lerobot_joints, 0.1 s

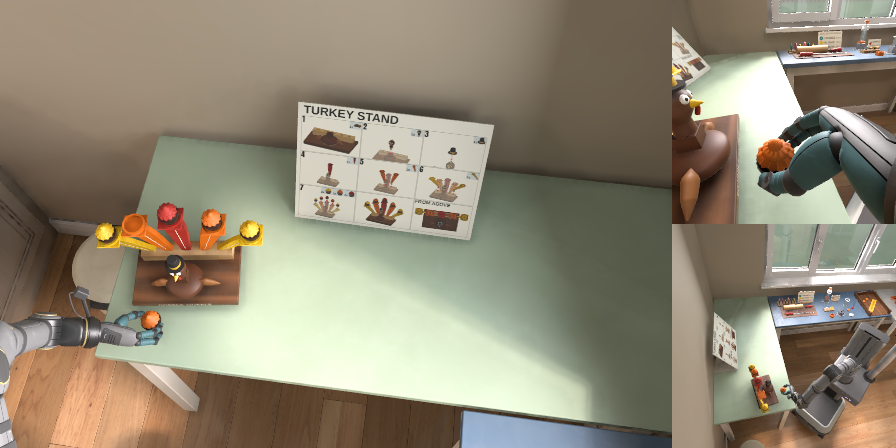R joints 14 58 -2 99 110 -60 33, 401 -282 65, 31 -65 -69, -91 -42 0, 38, tips 13 14 104, 17 64 105, 3 65 106. Torso joints 587. Base. Camera -206 -438 1474, 39 -20 -90, -49 -87 -2
{"j1.pos": 14.4, "j2.pos": 57.8, "j3.pos": -1.7, "j4.pos": 99.3, "j5.pos": 110.5, "j6.pos": -60.3, "j7.pos": 33.5, "grip.pos": 47, "thumb_x.pos": 13.0, "thumb_y.pos": 13.9, "thumb_z.pos": 104.4, "index_x.pos": 17.5, "index_y.pos": 64.2, "index_z.pos": 105.2, "middle_x.pos": 3.3, "middle_y.pos": 64.7, "middle_z.pos": 105.5, "t1.pos": 586.9, "forward.pos": 0.0, "left.pos": 0.0, "turn_left.pos": 0.0}

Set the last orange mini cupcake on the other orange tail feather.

{"j1.pos": 15.8, "j2.pos": 51.0, "j3.pos": -1.3, "j4.pos": 98.0, "j5.pos": 108.0, "j6.pos": -58.8, "j7.pos": 22.4, "grip.pos": 46, "thumb_x.pos": 12.9, "thumb_y.pos": 14.6, "thumb_z.pos": 104.3, "index_x.pos": 17.5, "index_y.pos": 63.7, "index_z.pos": 105.2, "middle_x.pos": 3.2, "middle_y.pos": 65.0, "middle_z.pos": 105.5, "t1.pos": 586.9, "forward.pos": 0.0, "left.pos": -0.1, "turn_left.pos": 0.0}
